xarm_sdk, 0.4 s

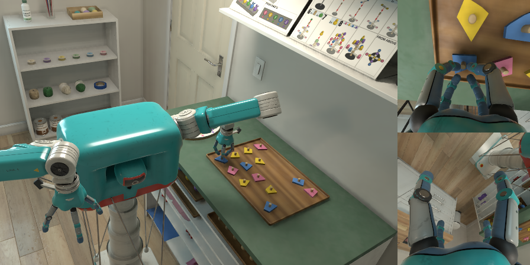R 341 -245 323, 0 0 -100, 0 100 0, 126, tips 0 -73 123, 72 0 123, 0 72 123, -72 0 123. L -27 520 49, -1 0 -100, 57 82 -1, 21, tips 0 17 123, 17 0 123, 0 -17 123, -17 0 123. Base. Camera 1044 -318 1094, -69 44 -57, 48 87 9
right.set_servo_cartesian([341.0, -244.8, 322.6, 179.8, -0.1, -179.8])
right.set_gripper_position(850)
right.move_thumb(0.0, -72.6, 123.2)
right.move_index(72.4, 0.0, 123.3)
right.move_middle(0.0, 72.4, 123.3)
right.move_ring(-72.4, 0.0, 123.3)
left.set_servo_cartesian([-27.2, 520.2, 49.4, -179.5, -0.6, 145.0])
left.set_gripper_position(139)
left.move_thumb(0.0, 17.1, 122.9)
left.move_index(16.6, 0.0, 123.2)
left.move_middle(0.0, -17.0, 122.7)
left.move_ring(-17.1, 0.0, 123.0)
base.move(0.0, 0.0, 0.0)

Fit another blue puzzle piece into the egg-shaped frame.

right.move_index(72.3, 0.0, 123.3)
right.move_middle(0.0, 72.3, 123.3)
right.move_ring(-72.3, 0.0, 123.3)
left.set_servo_cartesian([-28.2, 521.7, 32.1, -179.5, -0.6, 145.0])
left.set_gripper_position(115)
left.move_thumb(0.0, 13.1, 122.9)
left.move_index(12.6, 0.0, 123.2)
left.move_middle(0.0, -14.0, 122.6)
left.move_ring(-13.1, 0.0, 123.0)
base.move(0.0, 0.1, 0.0)
